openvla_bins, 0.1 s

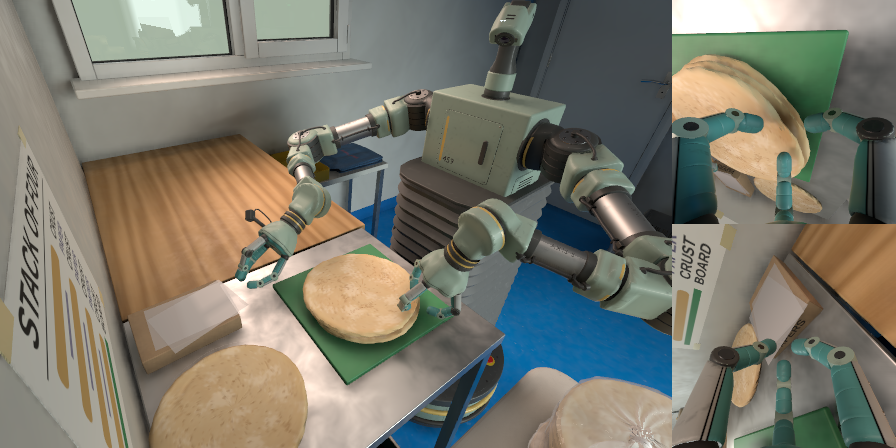R -201 119 767, -60 74 -30, 29 55 78, 21, tips 0 -19 147, 16 9 146, -16 9 147. L 166 166 719, -36 68 64, 83 55 -11, 49, tips 0 32 133, 28 -16 132, -29 -16 132. Base. Camera 583, 3 -83 -55

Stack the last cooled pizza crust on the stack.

128 128 128 128 128 128 38 128 128 128 128 128 128 128 128 128 125 127 129 128 128 128 87 128 128 128 128 128 128 128 128 128 128 128 128
